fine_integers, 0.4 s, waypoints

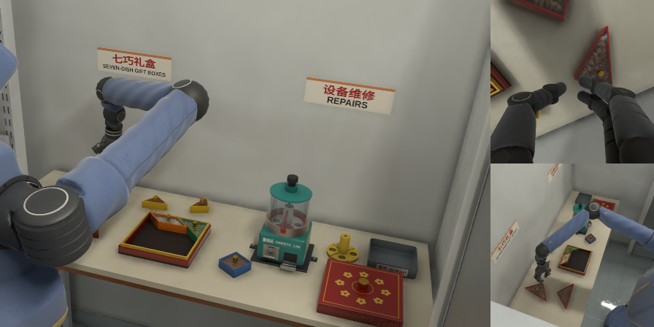R 813 202 117, 3 10 -99, 31 94 10, 20, tips 0 -22 177, 15 20 178, -15 21 179. Base. Camera -620 -935 1012, 84 36 -41, 42 -90 8
81280,20245,11749,4942,30844,1621,2007,0,-2195,17657,1517,2048,17789,-1517,2077,17855,0,0,0

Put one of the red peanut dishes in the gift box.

82040,27918,10425,9096,29642,1616,2025,0,-2152,17647,1517,2059,17783,-1517,2042,17853,4,-5,-4
